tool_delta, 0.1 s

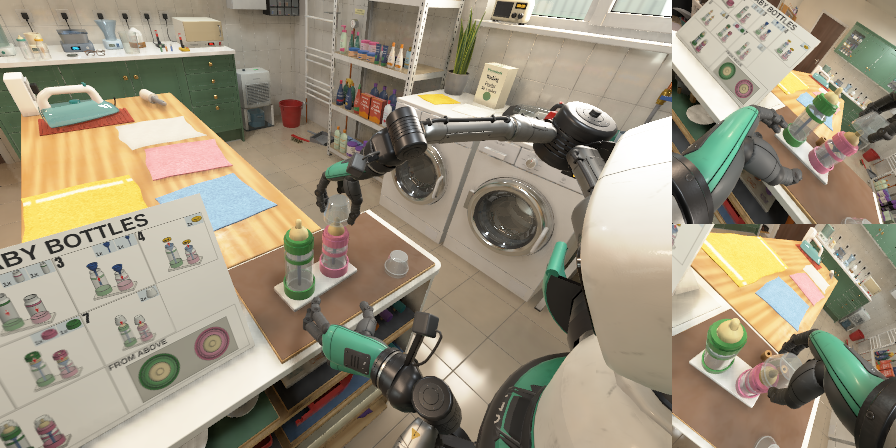R 26 374 527, -2 100 0, -77 -1 63, 51, tips 16 13 124, 24 79 125, 6 78 125, -10 43 56, -22 42 50. L 36 460 353, -5 34 94, 100 0 5, 70, tips 15 -5 125, 24 -90 126, 6 -90 126, -10 -41 66, -22 -39 60. Base. Camera 1420, 4 61 79, 100 -6 0

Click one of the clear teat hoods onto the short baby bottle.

R501500522500500500485t501524496i499487498m500489497r500499500l500500500 L500500500500500500499t500501500i500500500m500500500r500500500l500500500 B500500500
